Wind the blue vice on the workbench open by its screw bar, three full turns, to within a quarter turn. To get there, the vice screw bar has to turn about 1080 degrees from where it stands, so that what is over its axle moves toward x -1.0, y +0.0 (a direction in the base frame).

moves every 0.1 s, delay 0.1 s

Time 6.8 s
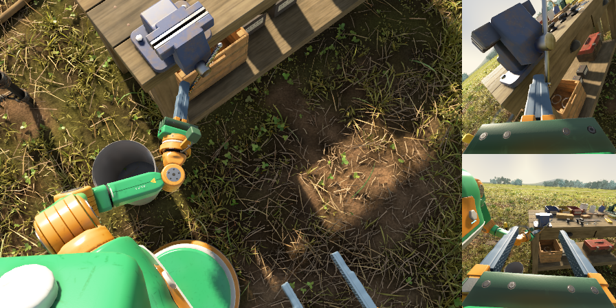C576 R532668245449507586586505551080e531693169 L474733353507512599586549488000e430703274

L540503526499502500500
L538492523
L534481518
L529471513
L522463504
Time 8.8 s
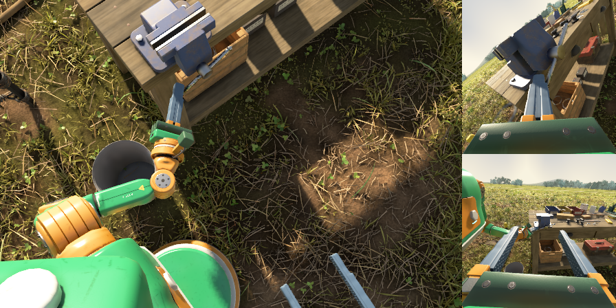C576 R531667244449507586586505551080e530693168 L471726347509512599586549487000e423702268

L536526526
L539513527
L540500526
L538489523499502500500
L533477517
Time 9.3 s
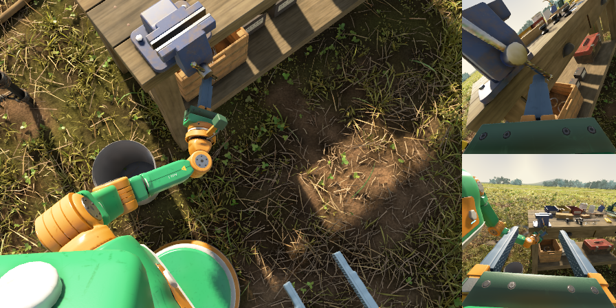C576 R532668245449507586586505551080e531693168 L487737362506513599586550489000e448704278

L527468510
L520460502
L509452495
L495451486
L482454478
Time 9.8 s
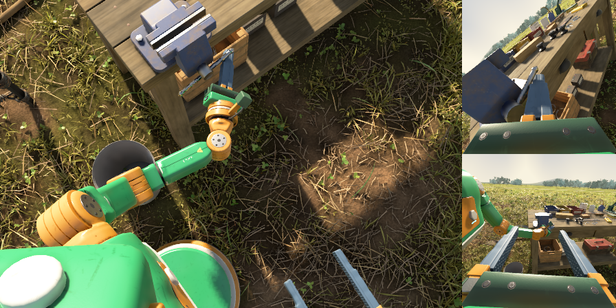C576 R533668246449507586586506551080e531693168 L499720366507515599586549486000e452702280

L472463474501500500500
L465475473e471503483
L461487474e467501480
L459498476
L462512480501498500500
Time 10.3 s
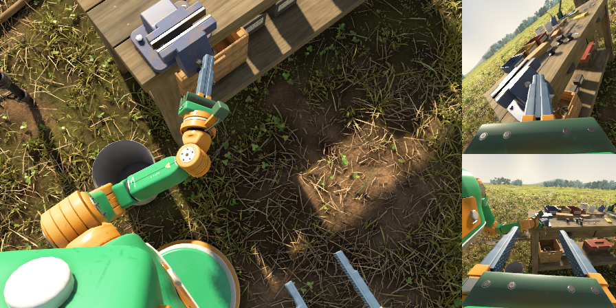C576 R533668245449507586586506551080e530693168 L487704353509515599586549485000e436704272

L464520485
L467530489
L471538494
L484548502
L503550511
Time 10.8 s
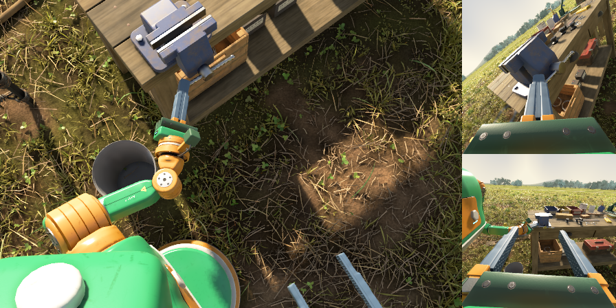C576 R533668244449507586586506551080e530693168 L473717344509513599586549486000e422701263

L521545519
L532535524498499501500
L537521527
L540509527499501500500
L540495524
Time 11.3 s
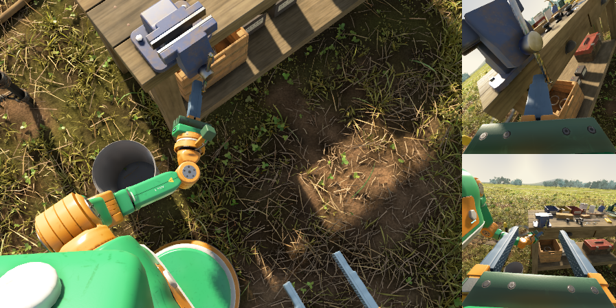C576 R532668245449507586586505551080e531693168 L482737355506513599586550488000e441705272

L537485521
L529478514
L520475507
L514479502
L506482500
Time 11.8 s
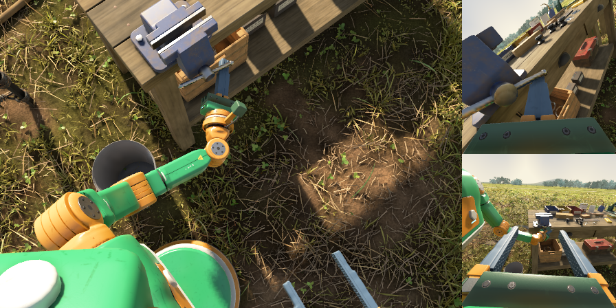C576 R532668246449507586586505551080e531693168 L497729365506514599586549487000e455702278

L501490498
L499495498500501500500
hold
hold
L497504496
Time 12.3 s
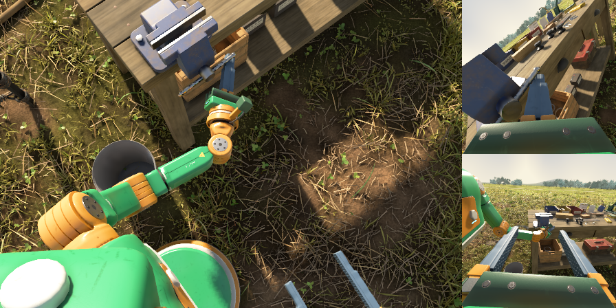C576 R533668245449507586586506551080e530693168 L499725365508514599586549486000e454703278

L496510491
L498516482
L500521475500500500540
L501521473500500500540
L500520475500499500540
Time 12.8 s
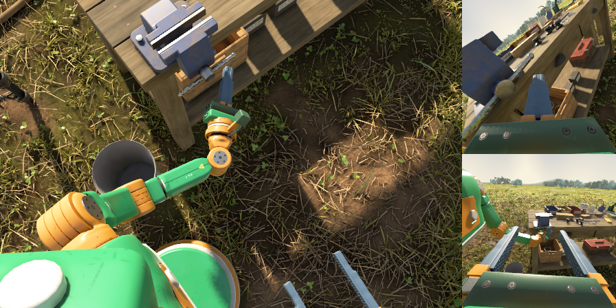C576 R532668245449507586586506551080e530693168 L498731358508514599586549486000e454704275

L499516480500499500540
L499511485500500500540
L499506492
hold
hold
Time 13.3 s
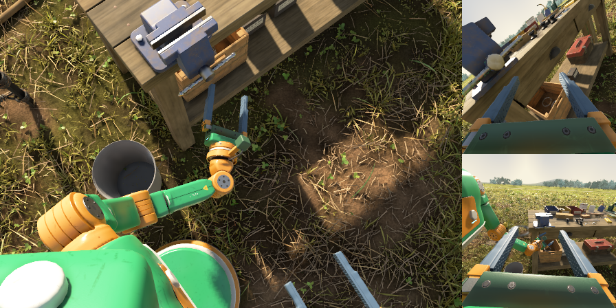C576 R533668245449507586586506551080e530693168 L499739349508513599586550487079e455704270

hold
hold
hold
hold
hold
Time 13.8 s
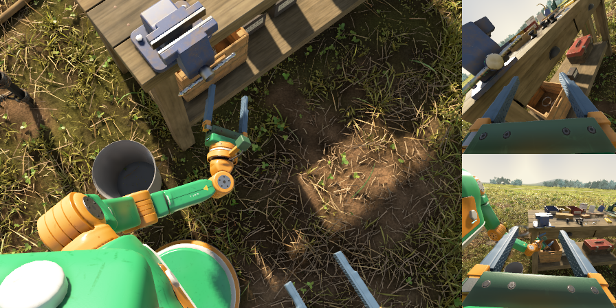C576 R533668245449507586586506551080e530693168 L499739349508514599586550487079e455704270

hold
hold
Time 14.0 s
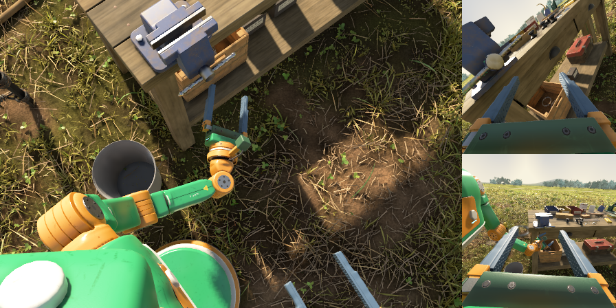C576 R533668245449507586586506551080e530693168 L499739349508514599586550487079e455704270

hold
hold
hold
hold
hold
hold
hold
hold
hold
L499500500
done
